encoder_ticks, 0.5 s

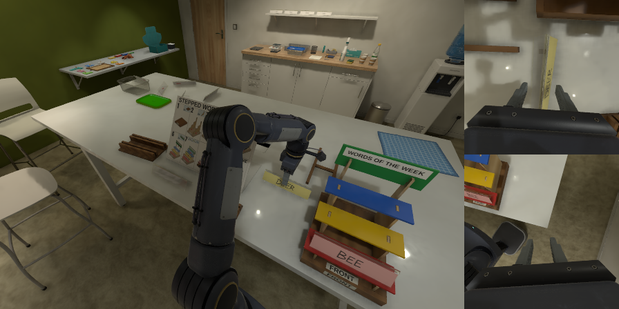R joints 27 10 18 56 -9 100 -55, 446 -388 338, 23 20 -95, 65 -76 0, 34. L joints 15 33 8 78 -26 68 -71, 529 336 52, 0 0 -100, -95 -30 0, 58. Torso joints 592. Base. Head 51 40. Camera 26 66 616, 48 60 -65, 78 -62 0
2351,2163,2252,2683,1945,3183,1424,34,2221,2425,2142,2939,1750,2823,1239,58,592,0,0,2048,2632,2506

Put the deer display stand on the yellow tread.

2350,2163,2253,2683,1945,3182,1425,34,2232,2459,2131,2970,1737,2757,1250,68,592,0,0,2048,2632,2506
